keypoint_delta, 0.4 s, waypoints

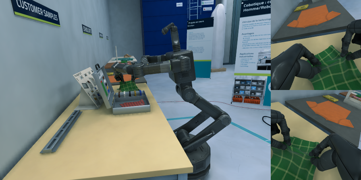R -52 360 1695, -36 93 -12, -38 -3 93, 0, tips 15 35 124, 26 47 125, 8 51 125, -10 43 56, -22 42 51. L -146 361 1657, 34 93 16, 38 3 -93, 0, tips 15 -37 125, 22 -51 126, 8 -51 125, -10 -40 58, -21 -40 52. Base. Camera 1245, -2 26 96, 100 7 0

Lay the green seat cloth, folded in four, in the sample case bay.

R500492501500501499500501499t503525490i492487495m498490494r500501500l500500500 L499493501500500497500500497t503473488i498515494m498511495r499498499l500499499 B500500500
